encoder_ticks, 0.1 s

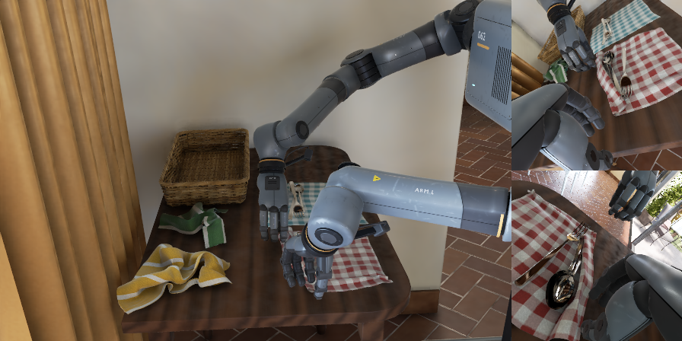R joints 58 33 -70 77 91 -48 -42, 586 10 32, 1 -1 -100, 8 100 -1, 29, tips 17 24 124, 26 70 125, 6 69 125, -15 70 121. L joints 20 58 -26 98 88 -65 -50, 542 271 69, 0 0 -100, -34 94 0, 30, tips 17 -23 124, 26 -69 124, 6 -70 124, -15 -70 121. Torso joints 659. Base. Camera 647 1064 648, -1 -92 -40, -100 3 -4
2713,2423,1248,2929,3089,1503,1572,29,17,24,124,26,70,125,6,69,125,-15,70,121,2275,2705,1758,3166,3045,1308,1482,30,17,-23,124,26,-69,124,6,-70,124,-15,-70,121,659,0,0,2048

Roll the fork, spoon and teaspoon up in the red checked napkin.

2710,2421,1247,2924,3088,1505,1568,29,17,24,124,26,70,124,6,70,125,-15,70,121,2275,2705,1758,3166,3045,1308,1482,30,17,-23,123,25,-69,124,6,-69,124,-15,-70,121,659,0,0,2048
